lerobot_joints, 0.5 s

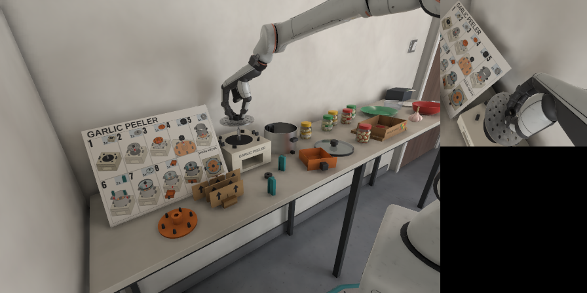R joints 10 12 91 5 50 -42, 704 -48 213, 0 0 -100, 99 17 0, 19, tips 22 47 176, 34 87 178, 9 87 177, -14 61 79, -31 59 72. Torso joints 401. Base. Camera 172 574 463, 65 -63 -42, -72 -69 -8
{"j1.pos": 10.2, "j2.pos": 12.3, "j3.pos": 90.6, "j4.pos": 4.5, "j5.pos": 50.0, "j6.pos": -42.1, "grip.pos": 14, "thumb_x.pos": 21.6, "thumb_y.pos": 46.6, "thumb_z.pos": 176.1, "index_x.pos": 33.9, "index_y.pos": 87.0, "index_z.pos": 178.0, "middle_x.pos": 9.1, "middle_y.pos": 86.8, "middle_z.pos": 177.3, "ring_x.pos": -14.1, "ring_y.pos": 61.2, "ring_z.pos": 79.3, "little_x.pos": -31.2, "little_y.pos": 59.2, "little_z.pos": 72.2, "t1.pos": 400.9, "forward.pos": 0.0, "left.pos": 0.0, "turn_left.pos": 0.0}

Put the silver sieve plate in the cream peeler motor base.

{"j1.pos": 10.7, "j2.pos": 13.2, "j3.pos": 90.6, "j4.pos": 5.3, "j5.pos": 48.6, "j6.pos": -42.6, "grip.pos": 3, "thumb_x.pos": 23.3, "thumb_y.pos": 59.2, "thumb_z.pos": 172.7, "index_x.pos": 32.5, "index_y.pos": 79.8, "index_z.pos": 176.2, "middle_x.pos": 9.0, "middle_y.pos": 81.8, "middle_z.pos": 175.4, "ring_x.pos": -14.5, "ring_y.pos": 60.9, "ring_z.pos": 79.4, "little_x.pos": -30.4, "little_y.pos": 58.7, "little_z.pos": 72.7, "t1.pos": 400.9, "forward.pos": 0.0, "left.pos": -0.1, "turn_left.pos": 0.0}
